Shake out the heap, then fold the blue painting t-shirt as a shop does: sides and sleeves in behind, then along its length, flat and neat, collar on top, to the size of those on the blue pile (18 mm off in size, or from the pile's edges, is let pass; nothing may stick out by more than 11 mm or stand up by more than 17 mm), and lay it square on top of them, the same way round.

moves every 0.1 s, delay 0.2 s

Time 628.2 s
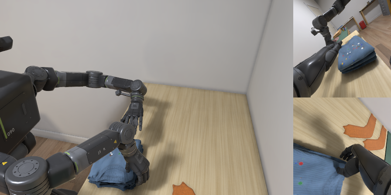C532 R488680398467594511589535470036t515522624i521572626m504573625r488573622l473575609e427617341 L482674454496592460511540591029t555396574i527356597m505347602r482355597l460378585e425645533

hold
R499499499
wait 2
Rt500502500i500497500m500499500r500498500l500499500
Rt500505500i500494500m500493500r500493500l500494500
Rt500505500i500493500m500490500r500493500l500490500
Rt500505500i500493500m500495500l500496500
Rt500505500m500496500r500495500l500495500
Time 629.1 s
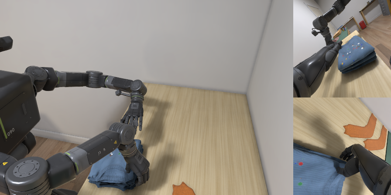C532 R489681398467594511589535470029t515524624i521568626m504568625r488569622l472571610e427618341 L482674454496592460511540591029t555396574i527356597m505347602r482355597l460378585e425645533

Rt500505500
Rt500504499i500496499r500494500l500494500
Rt502517495i500489497m501495499r500493500l500493500
Rt503524491i500485495m501493497r500494500l500494500
Rt502516494i500491497m500495498r500496500
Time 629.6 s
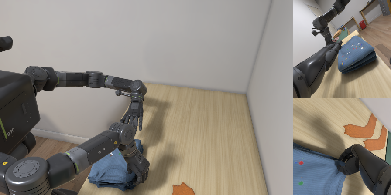C532 R488681398467594511589535470017t515530624i521562626m504563625r488562622l472564610e427618341 L482674454496592460511540591029t555396574i527356597m505347602r482355597l460378585e425645533

Rt500506498i500495498m500498499r500497500l500497500
Rt500501500i499497499m500499500
Rt500499501i499498500m500500501
Rt499498501r500498500
Rt500498501i500498500l501499500
Rm500499500r500498500l501498500
Rt500498500i500499500
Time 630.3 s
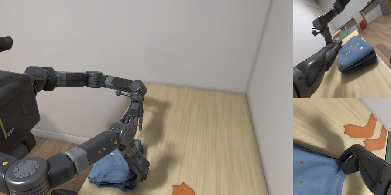C532 R489681398467594511589535470005t516537623i520555625m504559625r487554622l472556610e427618341 L482674454496592460511540591029t555396574i527356597m505347602r482355597l460378585e425645533

Rt500499500
Rt500499500
hold
Rt500499500i501500500
R500499499t500498501i500502501m500502501r500502500l499502500
R502498499t500494501i500508501m500506501r500508500l500506500
R504498499t500491501i500512500m500510500r500510500l500513500
R503497499i500511500r500513500l500513500
R502495499t500495500m500505500l500510500
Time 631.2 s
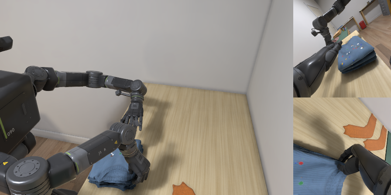C532 R489680398467594511589535470015t515531624i521560626m504562626r487557622l472558610e428618342 L482674454496592460511540591029t555396574i527356597m505347602r482355597l460378585e425645533

R502493498r500506500
R502491499l500503500
R501490499
R500487499
R500484499
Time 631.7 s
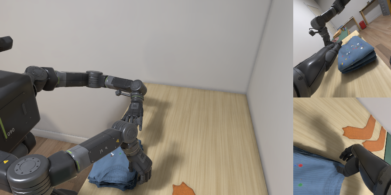C532 R491677398467594511589535470029t515525624i521569626m504569625r487569622l472571610e428617343 L482674454496592460511540591029t555396574i527356597m505347602r482355597l460378585e425645533

R499484499e500489501
R499486499
R499490499
hold
hold
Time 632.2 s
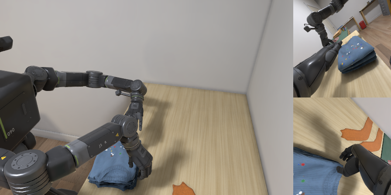C532 R491671398467594511589535470029t515525624i521569626m504569625r487569622l472572610e428613343 L482673454496592460511540591029t555396574i527356597m505347602r482355597l460378585e425645533

hold
R495494496500500499500t500497500i500504500m500504500r500504500l500503500
R491489492500499498500t500491500i500509500m500509500r500509500l500509500
R486484487499497497500t500486500i500514500m500514500r500512500l501511500
R482482483499496497500t500483500i500516500m500516500r500514500l500515499
R478480480499496496500t500482500i500517500m500517500r500516500l500515497
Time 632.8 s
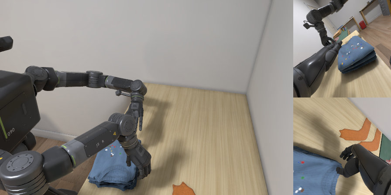C532 R489668395469595510590532472046t515516624i521578626m504578626r487578622l472580610e426611338 L482674454496592460511540591029t555396574i527356597m505347602r482355597l460378585e425645533

R476480480499496496500t500482500i500515500m500517500r500517499l500514495
R475482480499496496500t500483498i500513499m500517499r500515499l501509496
R474484480499495496500i500508499l500507497
R473487480499495496500i500507499m500506500r500507500l499507496
R472490481499495497500r500505500l499506497e479493474
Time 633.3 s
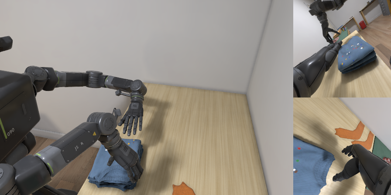C532 R479660386475597507594526477095t515491624i521600625m504603625r487601622l473598606e419607326 L482674454496592460511540591029t555396574i527356597m505347602r482355597l460378585e425645533

R472494482499495496500t500499500
R471497482499494495500
R470500483499493495500
R469501483500493495500
R469503484500493494500
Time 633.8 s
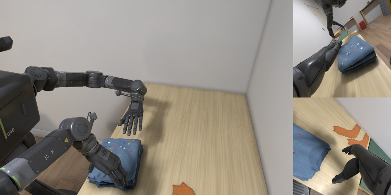C532 R465657377483599503598517486096t515488623i521604625m504606625r487607621l472604602e408605312 L482674454495591460511540591029t555396574i527356597m505347602r482355597l460378585e425645533

R468504485500492494500
R467506486500492494500
R467508487500492495500e465505479
R468510488499493495500e467506483
R471510489499494495500
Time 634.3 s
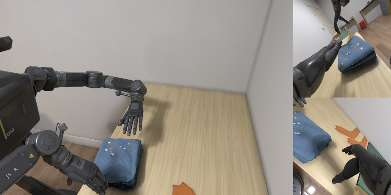C532 R450659369494600501600506499096t515488623i521604625m504606625r487607621l472605602e392608299 L482673453496592460511540591029t555396574i527356597m505347602r482355597l460378585e425645533

R476510492500495496500
R483507494500497498500
R491503497500498499500
R496501499
hold
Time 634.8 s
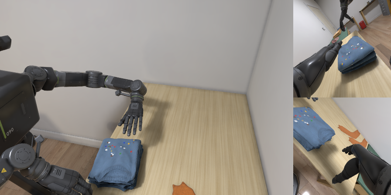C532 R438664364500600500600500508096t515488623i521604625m504606625r487607621l472605602e377612292 L482673453496592460511540591029t555396574i527356597m505347602r482355597l460378585e425645533

hold
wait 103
R501500504500503500500
R503501507500506500500
R505503512500510500500
R506505515500513501500
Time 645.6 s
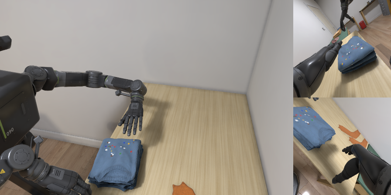C532 R438664365500600500600500507096t515488623i521604625m504606625r487607621l472605602e377612292 L482673453496592460511540591029t555396574i527356597m505347602r482355597l460378585e425645533

R507506519500515501500
R508506520500517501500e543499524
R509506521501518501500e542499528
R509506520500518501500
R508506521500518501500
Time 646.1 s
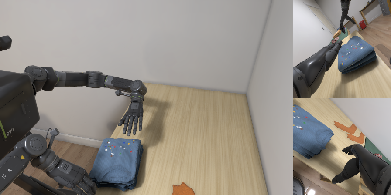C532 R442667374499600501598501481096t515488623i521604625m504606625r487607621l472605602e399613303 L482674453496592460511540591029t555396574i527356597m505347602r482355597l460378585e425645533

R508507521500518501500
R508506520501518501500
R508506519500517501500e527498532
R508506519500516500500e525490534
R507505517500515500500e520487529
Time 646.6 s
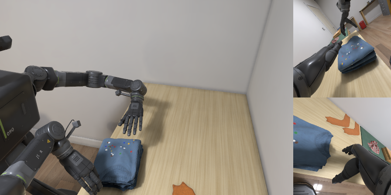C532 R447670383497600502589503454096t515488623i521604625m504606625r487607621l472605602e413615316 L482674454496592460511540591029t555396574i527356597m505347602r482355597l460378585e425645533

R505504513500512501500e514490522
R503502508500508501500e509492516
R501501504500504500500e505496509
hold
hold
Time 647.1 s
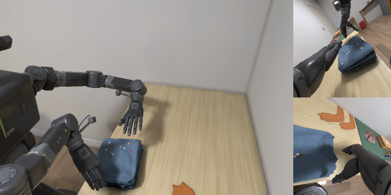C532 R450673391497600502575504434096t515488623i521604625m504606625r487607621l472605602e422610329 L482674454496592460511540591029t555396574i527356597m505347602r482355597l460378585e425645533

hold
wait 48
R499501499
R499503499
R499505498
R499505498
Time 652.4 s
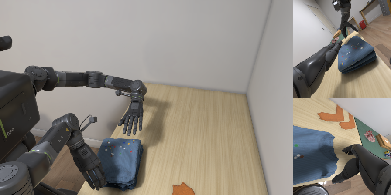C532 R450674391497600502575503434096t515488623i521604625m504606625r487607621l472605602e422610330 L482674454496592460511540591029t555396574i527356597m505347602r482355597l460378585e425645533

R499505498
R499505498
R499505498
R498505499
R499505499
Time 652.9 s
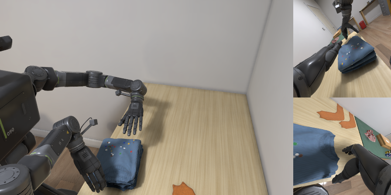C532 R450677391497600502575503434096t515488623i521604625m504606625r487607621l472605602e422612330 L482674454496592460511540591029t555396574i527356597m505347602r482355597l460378585e425645533

R499505499
R499505498
R498505498
R499505498
R499505498
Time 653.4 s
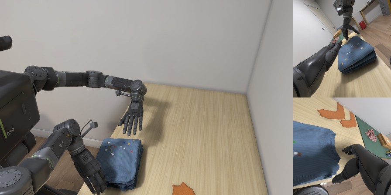C532 R450680390497600502575503434096t515488623i521604625m504606625r487607621l472605602e422614330 L482674454496592460511540591029t555396574i527356597m505347602r482355597l460378585e425645533

R499505498
R499505498
R499505498
R500504498
R502502499
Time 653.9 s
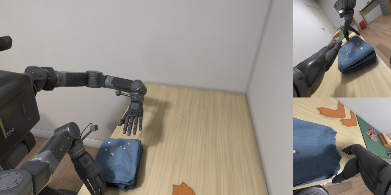C532 R450683390497600502575503434096t515488623i521604625m504606625r487607621l472605602e422616329 L482674454496592460511540591029t555396574i527356597m505347602r482355597l460378585e425645533

R504500499
R504499499
R504499499
R504499499t502502501
R503499499
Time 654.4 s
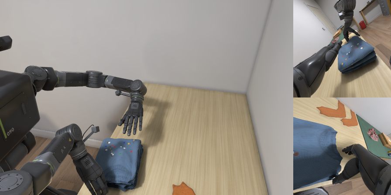C532 R452684390497600502575504434096t514486622i521604625m504606625r487607621l472605602e422616329 L482674454496592460511540591029t555396574i527356597m505347602r482355597l460378585e425645533

Rt502503501
Rt502503501
Rt502503501
hold
hold
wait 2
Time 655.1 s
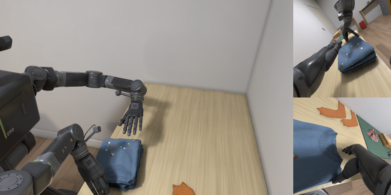C532 R453684389497600502575504434096t516488623i521604625m504606625r487607621l472605602e422616329 L482674454496592460511540591029t555396574i527356597m505347602r482355597l460378585e425645533

Rt501502500
hold
hold
Rt500502500
Rt500503501
hold
hold
Rt500502500
Rt500502500
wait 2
Rt500502501
Rt500502500
hold
Rt500502500
Rt500501500
hold
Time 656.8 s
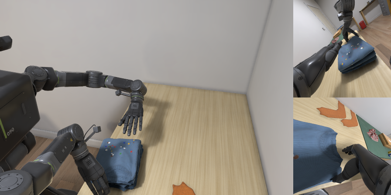C532 R453684389497600502575504434096t516491623i521604625m504606625r487607621l472605602e422616329 L482674454496592460511540591029t555396574i527356597m505347602r482355597l460378585e425645533

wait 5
R497499499
R495499500e501497501
R493498500
R493496500t499500500
R493492500
R494488500t499497501
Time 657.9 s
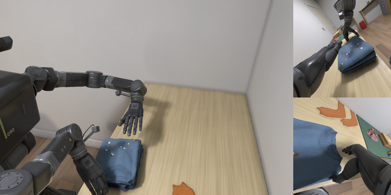C532 R452684390497600502575504433096t516492623i521604625m504606625r487607621l472605602e422616330 L482674454496592460511540591029t555396574i527356597m505347602r482355597l460378585e425645533

R495483500t500496500
R497479500t500497500
R498478500e498485497
R499480499e498480499
R499484499e498479500
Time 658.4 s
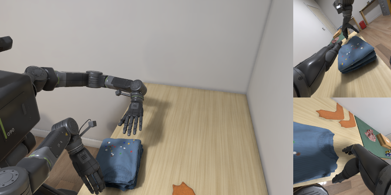C532 R450675390497600502575503434096t515488623i521604625m504606625r487607621l472605602e422611329 L482674454496592460511540591029t555396574i527356597m505347602r482355597l460378585e425645533

R499488500e499483502
R499493500e499489500
hold
hold
hold
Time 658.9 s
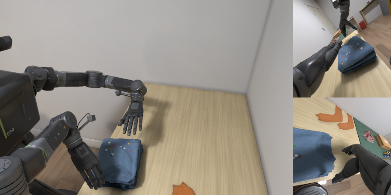C532 R450670390497600502575503434096t515488623i521604625m504606625r487607621l472605602e421604329 L482674454496592460511540591029t555396574i527356597m505347602r482355597l460378585e425645533

R498496495500499500500 L498495503501498500500
R497492490500497500500 L498490507502495500500
R495488484500495499500 L498485513504492500500
R493485480500494499500 L497481517505490500500
R493482476500494499500 L497478520506487501500
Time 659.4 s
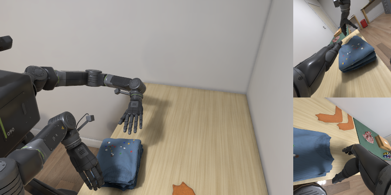C532 R449669387497600502576504436096t515488623i521604625m504606625r487607621l472605602e420603327 L482671456497592461506539592029t555396574i527356597m505347602r482355597l460378585e424644535

R493480474500493499500 L497476522506486501500
R492480473500493499500 L497475523506486501500
R492480472499492499500 L497475523506486501500
R492480472499492499500e467491473 L497475523506486501500e491489509
R492480473499492499500 L497475523506486501500e484480514
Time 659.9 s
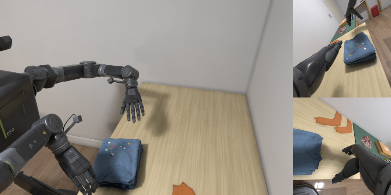C532 R445659374499600501584502446096t515488623i521604625m504606625r487607621l472605602e405599311 L481660468504596472482528594029t555396574i527356597m505347602r482355597l460378585e415633546

R492482475500493499500 L497478521506487501500
R493483477500494499500 L497479520505488501500
R494487482500496500500 L497485514504491501500
R496490487499497500500 L499488511503493500500
R498495493 L499493506502496500500
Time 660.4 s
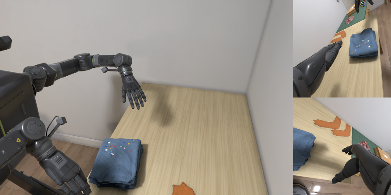C532 R442651363500600501590500456096t515488623i521604625m504606625r487607621l472605602e391597301 L481650478507598482463519591029t555396574i527356597m505347602r482355597l460378585e409626551

hold
hold
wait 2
Li500499498
Lt511508505i499503504m500502503
Lt523533521i497514514m499513512r501506506l501501501
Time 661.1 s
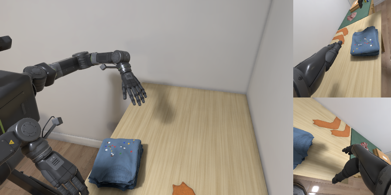C532 R442649360500600500591500458096t515488623i521604625m504606625r487607621l472605602e387597298 L480648481508599485458517589029t555396574i527356597m505347602r482355597l460378585e407624552

Lt513562538i495529523m499526518r503514512l503504506
Lt478584544i496530521m499537517r504527519l507511512
Lt442584528i497519511m500529511r504527517l509513513
Lt452553511i499512506m500518505r503522511l508513510
Lt469527498i499506502m500508501
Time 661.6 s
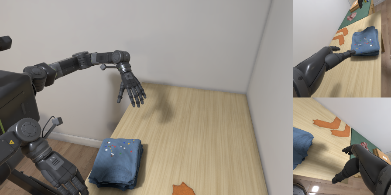C532 R442649360500600500591500457096t515488623i521604625m504606625r487607621l472605602e387597298 L480648481508599485458517589062t570456613i522383619m504375621r485371611l464382591e407624552

Lt489510497m500504500
Lt493504499l501502502
Ll501500501
hold
hold
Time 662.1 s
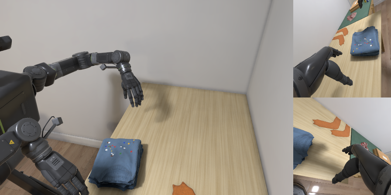C532 R442649360500600500591500458096t515488623i521604625m504606625r487607621l472605602e387597298 L480648481508599485458517589096t516512623i521398626m504393625r488393622l471395602e407624552

hold
hold
hold
hold
hold
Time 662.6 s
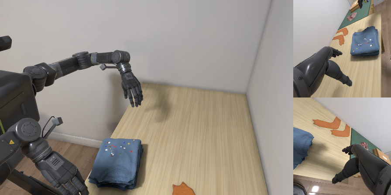C532 R442649360500600500591500458096t515488623i521604625m504606625r487607621l472605602e387597298 L480648481508599485458517589096t515512623i521399626m504393625r488393622l472397603e407624552

hold
hold
hold
hold
hold
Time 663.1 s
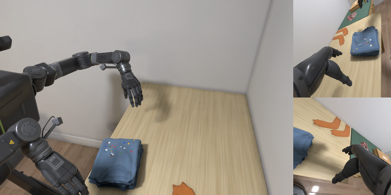C532 R442649360500600500591500458096t515488623i521604625m504606625r487607621l472605602e387597298 L480648481508599485458517589096t515512623i521399626m504393625r488393622l472397603e407624552

done
